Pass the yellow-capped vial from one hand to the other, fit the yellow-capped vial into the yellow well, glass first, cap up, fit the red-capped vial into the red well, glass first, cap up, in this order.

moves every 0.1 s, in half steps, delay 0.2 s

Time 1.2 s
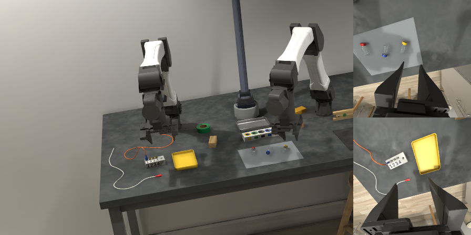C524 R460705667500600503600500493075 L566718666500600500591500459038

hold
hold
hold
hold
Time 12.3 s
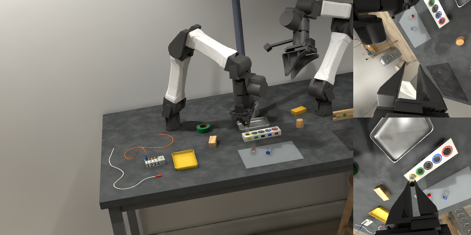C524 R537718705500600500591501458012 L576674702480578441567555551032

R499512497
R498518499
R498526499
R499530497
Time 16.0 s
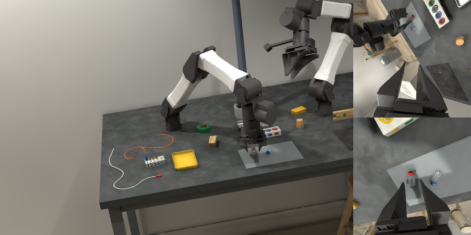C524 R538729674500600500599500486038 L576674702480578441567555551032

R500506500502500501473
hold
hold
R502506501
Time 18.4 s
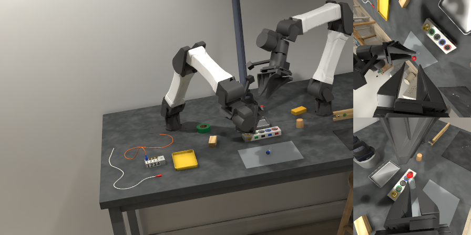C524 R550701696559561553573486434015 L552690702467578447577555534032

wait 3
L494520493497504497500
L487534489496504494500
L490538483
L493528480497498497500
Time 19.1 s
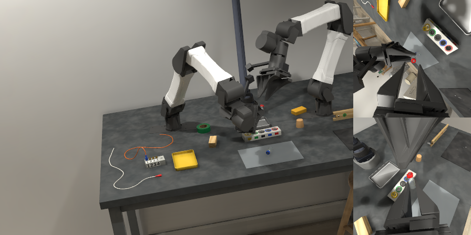C524 R550701696559560553573486434015 L550693701467578447578554531032

L494516487498500499500
hold
hold
hold
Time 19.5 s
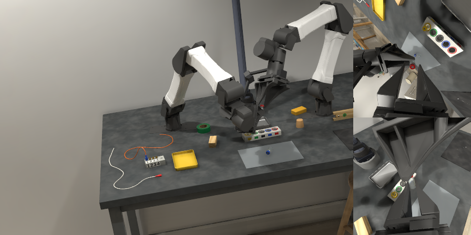C524 R550701696559560553573486434015 L549697698469578446579553531032

L500504500501500498477
hold
hold
hold
hold
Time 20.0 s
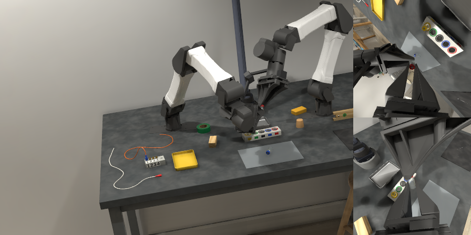C524 R550701696559560553573486434015 L549697698469578446579553531013

L499500497499500502496
hold
hold
R500494500501502498517
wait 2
R501496498498500499500
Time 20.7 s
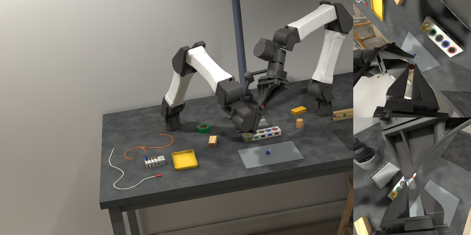C524 R550701696560560553573486433032 L549697698469578446579553531013

R498498495
R479506472
R459516456 L500502500503500499500
R440520457500506500500 L510516508515502489500
R432516475502510501500 L519532518529504477500
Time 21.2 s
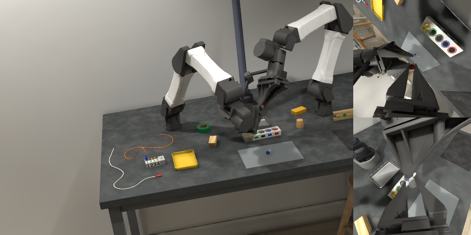C524 R549701694560560553573486433032 L549697698469578446579553531013

R452510492502508501500 L528538528545506468500
L535538537555506466500
L535532542560502468500
L531528540557498471500
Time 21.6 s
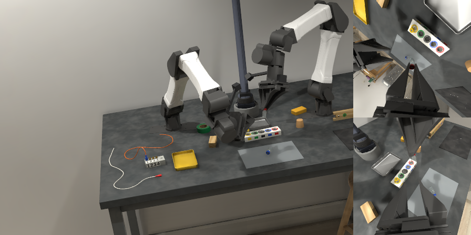C524 R537705688562560550570486430032 L554704702482593467587530538013

L521534528540498481500
L512540513523498492500
L505528504
L502514501
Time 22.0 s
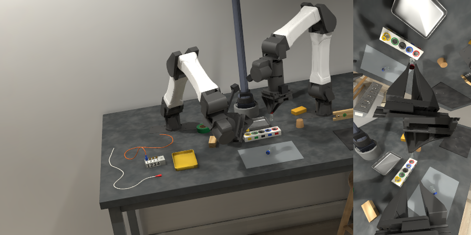C524 R537705688562560550570486430032 L559710709498600497590503544013

hold
hold
hold
hold
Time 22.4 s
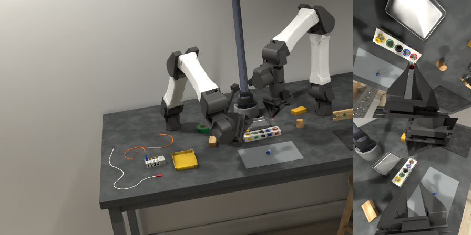C524 R537705688563560550570486429032 L559713709499600501590500544013

hold
L505508504507502498500
L509514506512502498500
L507518505
L504514501504500500500
L500510500
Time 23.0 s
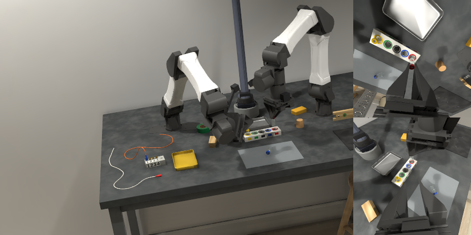C524 R537705688563560550570486429032 L560715710500600505590498544013

L500508500
hold
hold
hold
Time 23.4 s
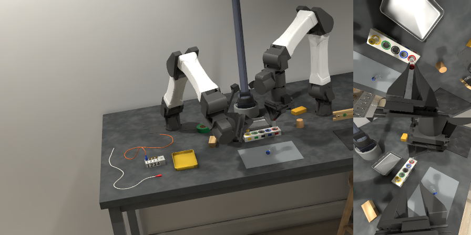C524 R537705688563560550570486429032 L561716710500600506590498544013

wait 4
L500512500
L500520500
L499522502
L497520501
L500520500
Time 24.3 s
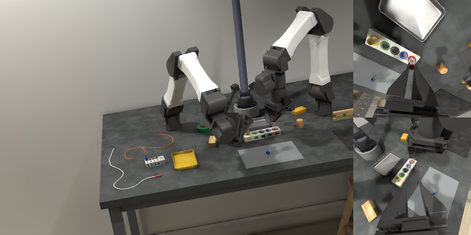C524 R537705688563560550570486429032 L561718710500600506590497544013

L502520501
L499516502
L500512500
hold
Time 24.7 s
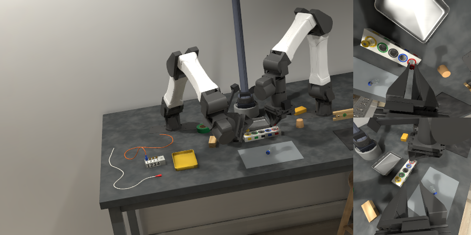C524 R537705688563560550570486429032 L560722710500600506590497543013

hold
hold
L500512500500500500510
L500512500500500500509
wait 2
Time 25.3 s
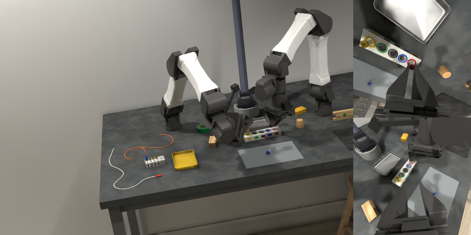C524 R537705688563560550570486429032 L560722710500600506590498543014

L499488497
L499460497
L511430500
L533414503
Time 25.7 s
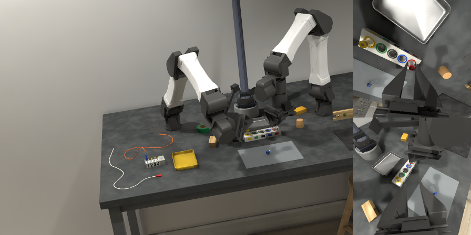C524 R537705688563560550570486429032 L561722710500600506590497544022

L550422509
L554442515500500500500
L543464515
hold
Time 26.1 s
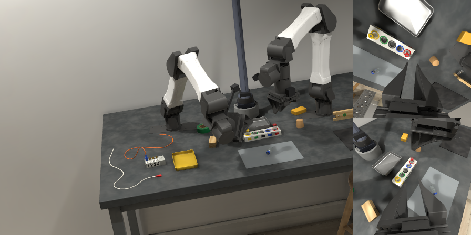C524 R537705688563560550570486429032 L566708711500600506590498544022

L506492500
hold
hold
L501498498
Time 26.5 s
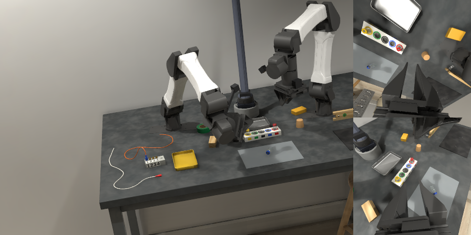C524 R537705688562560550570486429032 L572704713501600506590497543022

hold
hold
hold
hold
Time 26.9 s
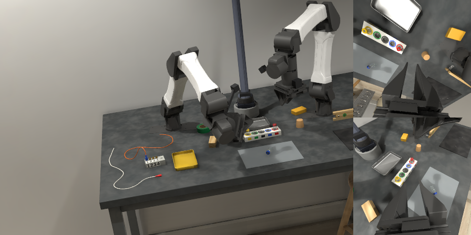C524 R537705688563560550570486429032 L572704713500600506590497543022

hold
hold
hold
hold
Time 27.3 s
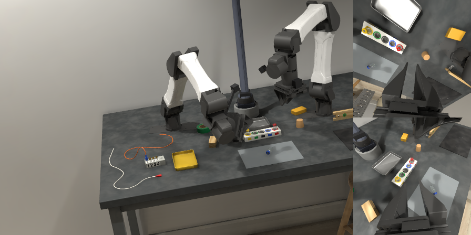C524 R537705688563560550570486429032 L572704713500600506590497543022

done
